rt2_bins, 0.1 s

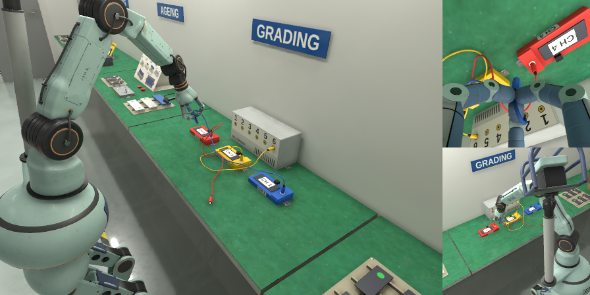R 520 174 161, 34 -7 -94, 87 41 28, 1, tips 0 -10 132, 6 3 133, -8 4 132. Base. Camera -28 -858 686, 48 72 -50, 84 -55 2

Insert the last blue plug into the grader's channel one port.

0 122 130 127 142 134 107 255 128 128 128 128 128 128 128 128 128 128 128 128
